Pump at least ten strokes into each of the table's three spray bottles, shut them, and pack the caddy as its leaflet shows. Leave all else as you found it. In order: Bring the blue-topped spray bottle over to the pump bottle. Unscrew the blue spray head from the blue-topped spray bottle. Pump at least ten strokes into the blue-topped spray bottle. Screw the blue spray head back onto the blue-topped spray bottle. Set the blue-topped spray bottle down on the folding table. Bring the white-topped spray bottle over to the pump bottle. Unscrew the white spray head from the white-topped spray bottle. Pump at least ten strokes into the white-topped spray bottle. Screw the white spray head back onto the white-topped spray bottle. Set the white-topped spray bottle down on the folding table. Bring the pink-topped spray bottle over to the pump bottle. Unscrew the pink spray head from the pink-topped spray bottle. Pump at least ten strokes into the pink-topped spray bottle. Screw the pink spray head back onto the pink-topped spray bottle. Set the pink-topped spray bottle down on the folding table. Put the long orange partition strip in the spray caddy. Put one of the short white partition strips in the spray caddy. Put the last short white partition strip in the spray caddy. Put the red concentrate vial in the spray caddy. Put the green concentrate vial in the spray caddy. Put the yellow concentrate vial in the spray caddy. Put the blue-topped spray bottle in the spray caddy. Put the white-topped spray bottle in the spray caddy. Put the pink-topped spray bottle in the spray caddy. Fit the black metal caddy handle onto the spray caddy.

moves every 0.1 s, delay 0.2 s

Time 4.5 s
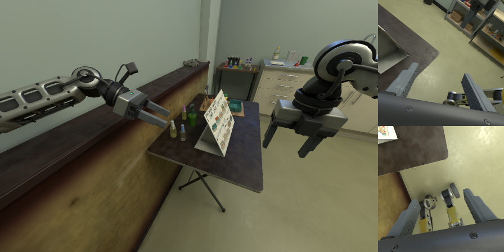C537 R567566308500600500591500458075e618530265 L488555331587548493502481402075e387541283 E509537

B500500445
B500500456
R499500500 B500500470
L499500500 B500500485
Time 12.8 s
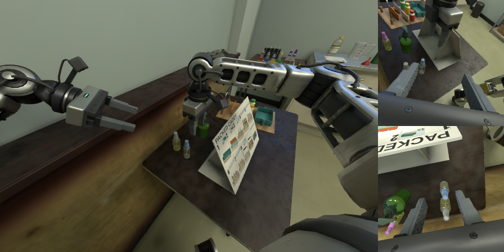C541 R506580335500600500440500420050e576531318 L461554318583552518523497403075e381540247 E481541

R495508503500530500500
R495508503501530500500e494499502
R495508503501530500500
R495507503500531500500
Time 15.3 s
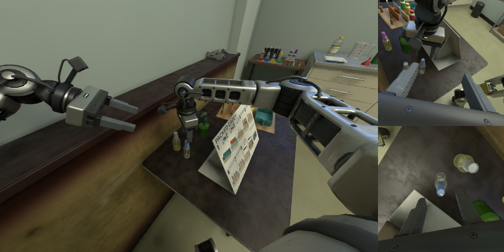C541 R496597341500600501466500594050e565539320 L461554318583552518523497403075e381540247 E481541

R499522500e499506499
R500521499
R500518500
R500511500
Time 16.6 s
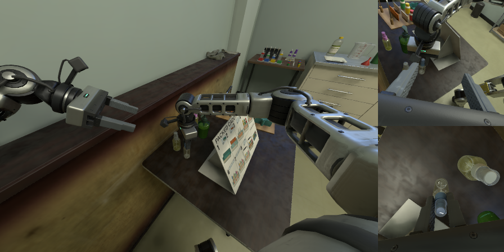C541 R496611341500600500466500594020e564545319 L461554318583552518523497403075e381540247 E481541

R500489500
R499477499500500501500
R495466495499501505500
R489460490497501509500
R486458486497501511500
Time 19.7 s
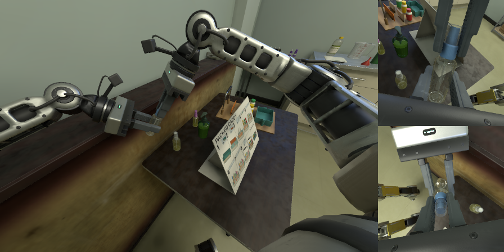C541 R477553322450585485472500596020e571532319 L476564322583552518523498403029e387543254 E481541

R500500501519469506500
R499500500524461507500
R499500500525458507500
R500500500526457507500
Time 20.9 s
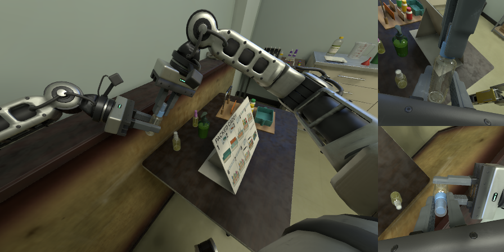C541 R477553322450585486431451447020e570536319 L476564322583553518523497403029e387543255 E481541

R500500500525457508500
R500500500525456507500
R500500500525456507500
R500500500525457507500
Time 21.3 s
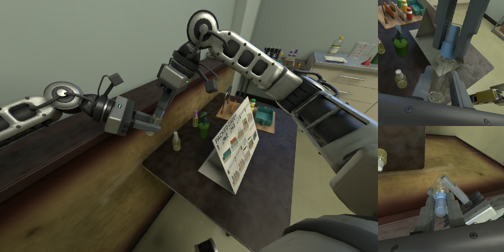C541 R477552322449585486487477404020e569538319 L476564322583553518523497403029e387543255 E481541

R500500500525457507500
R500500500525457507500
R500500500525457507500
R500500500525456507500
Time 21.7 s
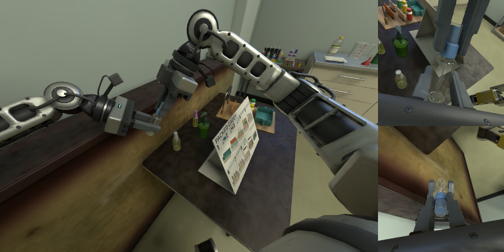C541 R477552322449585486550516415020e568540319 L476564322583552518524497403029e387543254 E481541

R500500500525456507500
R500500500525457507500
R500500500526457507500
R500500500526457507500
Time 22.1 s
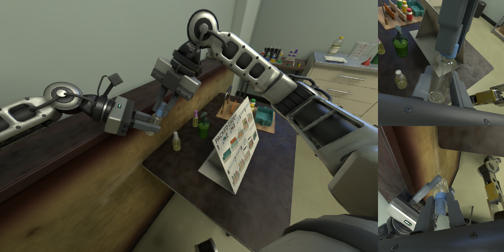C541 R477552322449585486585546474020e567541319 L476564322583552518524497403029e387543254 E481541

R500500500525457507500
R500500500526457507500
R500500500526457507500
R500500500524460506500
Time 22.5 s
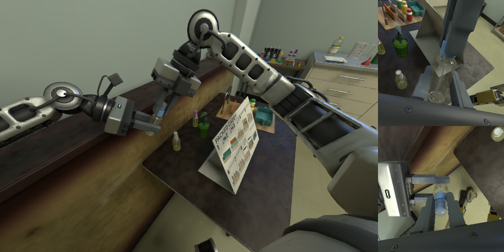C541 R477552322449585485571551548020e566543319 L476564322583552518523497403029e387543254 E481541

R500500501521466506500
R500500501512479504500
R500500501504493501500
hold
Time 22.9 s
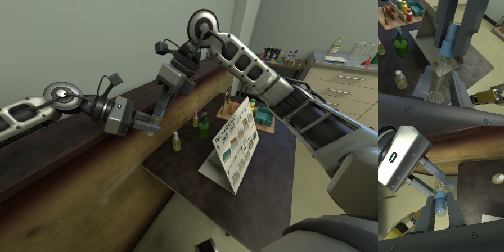C541 R478552322449585485528532591020e566544319 L476564322583552518523497403029e387543254 E481541

hold
R500500500501500500513
hold
hold
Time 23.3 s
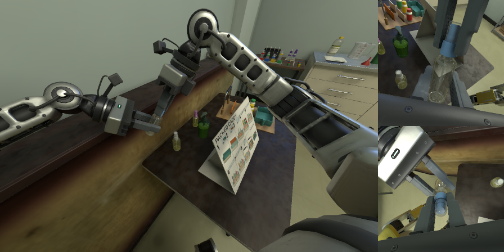C541 R478552322449585485525531592023e566544319 L476564322583552518523497403029e387543254 E481541

hold
R500500500495509498500
R500500500486524496500
R500500500479535494500
R500500500475541493500
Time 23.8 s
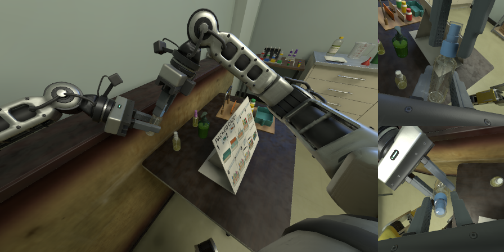C541 R478552322450585486531533589033e566543319 L476564321583552518523497403029e387543254 E481541

R500500500474544493500
R500500500474545493500
R500500500473545493500
R500500500473545493500
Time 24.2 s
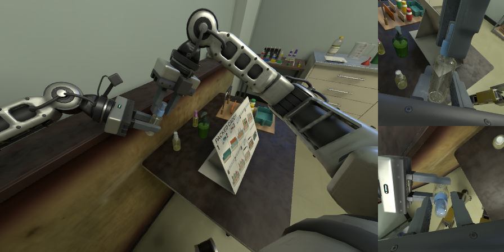C541 R478552322450585486575551541033e566543319 L476564322583552518523497403029e387543254 E481541

R500500500473545493500e504494500
R500500499473545493500
R500500500474545492500
R500500500474544492500
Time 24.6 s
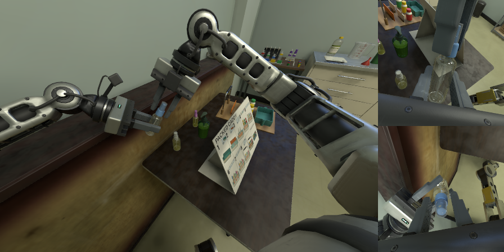C541 R477552322449585486582543463033e567541319 L476564322583552518523497403029e387543254 E481541

R500500500473544493500
R500500500473545493500
R500500500474545493500
R500500500474545492500
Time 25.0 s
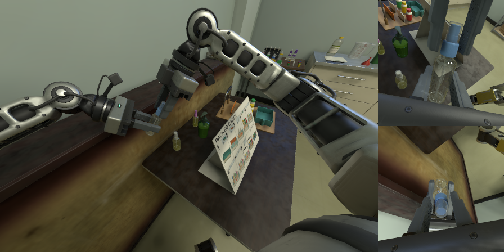C541 R478552322450585485540508409033e568539320 L476563322583552518523497403029e387543254 E481541

R500500500473545492500
R500500500473545493500
R500500500474545493500
R500500500474545492500
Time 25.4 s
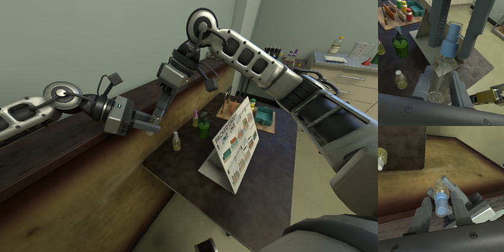C541 R477552322450585486472468409033e569537320 L476563322583552518523497403029e387543254 E481541

R500500500474543493500
R500500500476540494500
R500500500483529495500
R500499500492513497500
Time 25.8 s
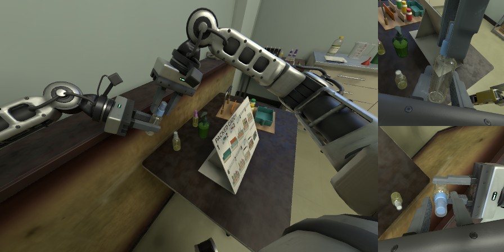C541 R477552322450585486422448465033e570536319 L476563322583552518523497403029e387543254 E481541

hold
R500500500500500500500
hold
R500500500500500500467
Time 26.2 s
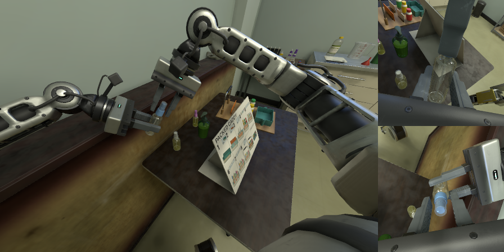C541 R478552322450585486414449495033e570535319 L476563322583552518523497403029e387543254 E481541

hold
hold
hold
R500500500505491502500
R500500500514476504500
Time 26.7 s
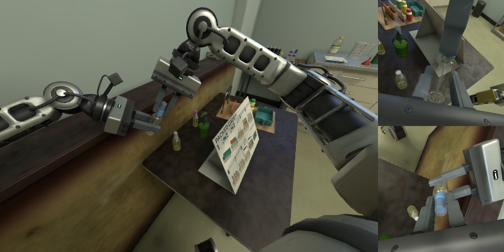C541 R478552322450585486414449495020e570535319 L476563322583552518523497403029e387543254 E481541

R500500500521465506500
R500500500525459507500
R500500500526456508500
R501500500526455508500
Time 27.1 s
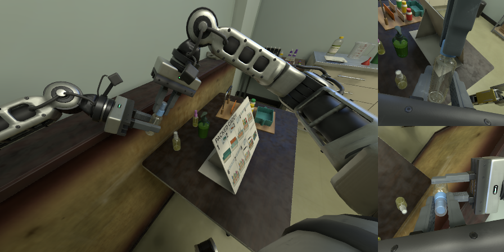C541 R477552322450585486424449459020e569536319 L476563321583552518523497403029e386543254 E481541

R501500500526455508500
R500500500527455508500
R500500500527455508500
R500500500526455508500
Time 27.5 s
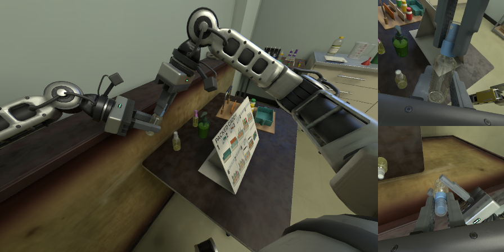C541 R478552322450585485477471407020e569538319 L476563322583553518523497403029e387543255 E481541

R500500501526455507500
R500500501526455508500
R500500500526455508500
R501500500526455508500
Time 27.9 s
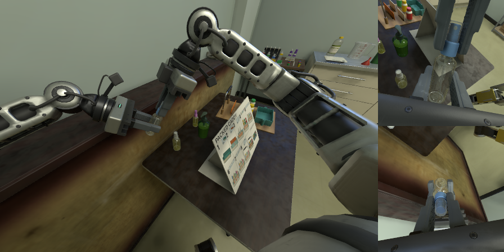C541 R478552322450585486544511411020e567539320 L476563322583553518523497403029e387543255 E481541

R501500500526455508500
R500500501526455508500
R500500501527455507500
R500500500527456507500
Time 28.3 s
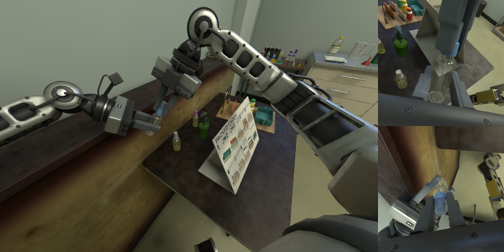C541 R478552322450585486584544469020e567541320 L476563322583553518524497403029e387543255 E481541

R500500500526455508500
R500500500526455508500
R500500501525457507500
R500500500524460506500
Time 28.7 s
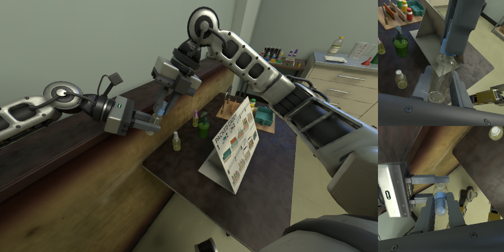C541 R478552322450585486573551546020e566543320 L476563322583552519524497403029e387543255 E481541

R500499500518471505500
R501497501508486503500
R502497501
hold
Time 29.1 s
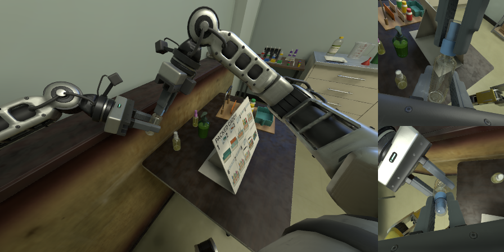C541 R478551322450585486528532590020e566543319 L476563322583552518523497403029e387543254 E481541

hold
hold
R504493501
R509484502
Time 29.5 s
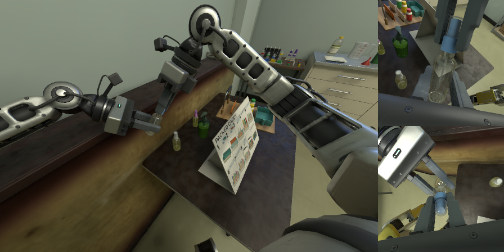C541 R478551322449585485525531592020e566543319 L476563322583552518523497403029e387543254 E481541

R513476503
R515471503
R516469503
R517471504500501499500
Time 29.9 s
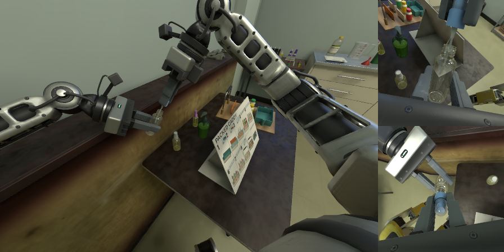C541 R483543324449585485525531592020e567540320 L476563321583552518523497403029e387543254 E481541

R518484511498506499500
R518500520495511500500 L501501501
R517516527493516501500e521508493 L505507507499497502500
R517526532491520501500 L510515514499494504500
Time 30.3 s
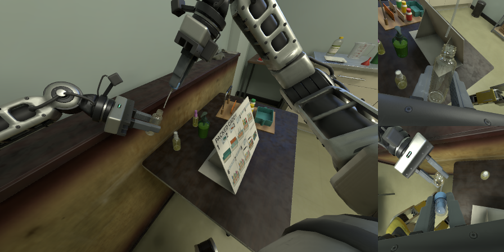C541 R490533327449585487531532589020e570534320 L476563322583552518523498403029e387543255 E481541

R517530534491521500500 L515523521499490505500
R516531534491521500500 L518529525499487506500
R516530534490521501500 L519531527499486507500
R517530534490521502500 L519531528499486506500
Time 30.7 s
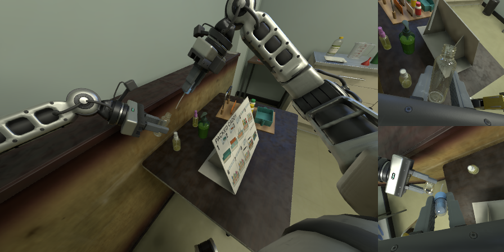C541 R498545341445583491555544571020e578539316 L481572329578557526534497406029e390543259 E481541

R517530534490521502500 L519530529500485506500
R516530533490520502500 L519530528501485505500
R516530533489520503500 L519530528501485504500
R516530534489521503500 L518530528502485504500
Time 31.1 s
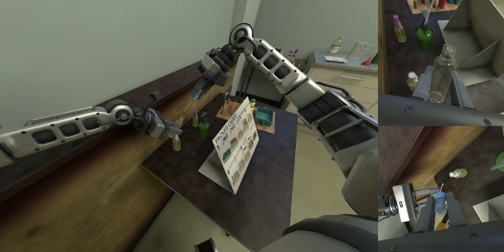C541 R505558356441580496572555543020e583545313 L490585341565564541553500415029e400541269 E481541

R516530534489520503500 L519529528503485503500
R515529532490519503500 L518528527503485502500
R512527524492515502500 L515524523502487502500
R507521514495509501500 L511517517502490501500
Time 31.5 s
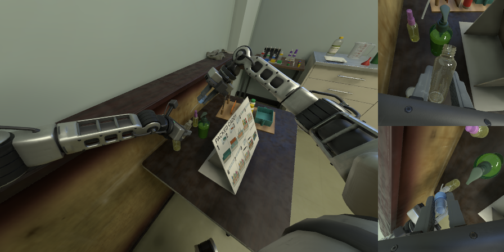C541 R512572371437577501577563509020e584549312 L498599353551566555570505429029e414544277 E481541

R503512506498504501500 L506509509
hold
hold
hold
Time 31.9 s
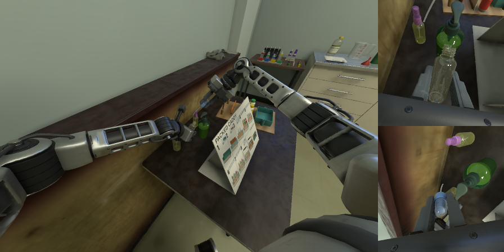C541 R515579377435576504576565495020e582552312 L502605359544565562578507437029e425551279 E481541

hold
hold
R500506500500501500500 L505504505
R500513500 L509507510500501501500
R500516500500502500500 L512509512
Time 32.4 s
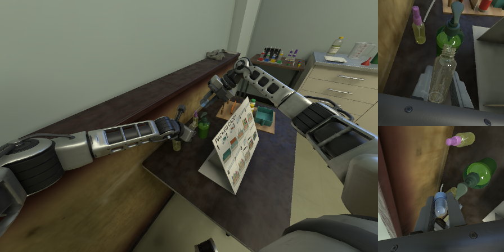C541 R515579377435576504576565496020e582552312 L502605359544565562578507437029e425551279 E481541

R500514499500502500500 L511509512500501500500
R500508499 L511508511
L510507511501501500500
L507504507
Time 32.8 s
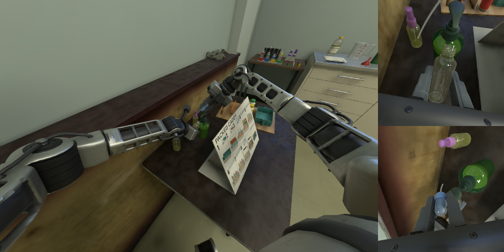C541 R515585377436576505576565494020e583554310 L507609364544566561576508436029e433553281 E481541

hold
L500500500
hold
R500501500
R501505500
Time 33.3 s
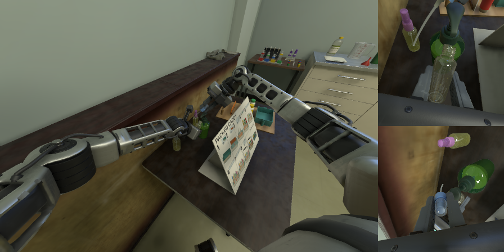C541 R515586377436576506576565494020e583555310 L510611367545565561576508435029e439554282 E481541

R501510500 L500499501
R501512500
R501513500
R501515500
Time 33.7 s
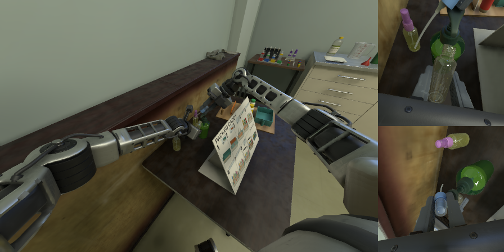C541 R515588377435576506576565494020e583555310 L510610367545565561576508435029e439554282 E481541

R501515500
hold
R501510500
hold
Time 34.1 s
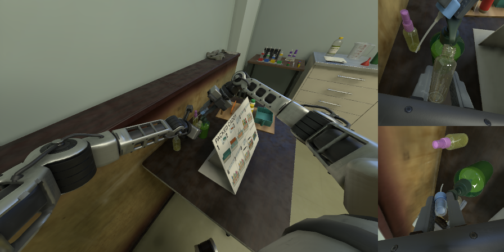C541 R515590377435575506575566494020e583557310 L510610367545565561576508435029e439554282 E481541

hold
hold
hold
L500501502
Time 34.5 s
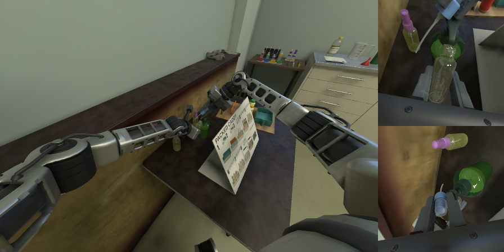C541 R515590377435575506575566494020e583557310 L510610367545565561576508435029e439554282 E481541

hold
hold
hold
hold
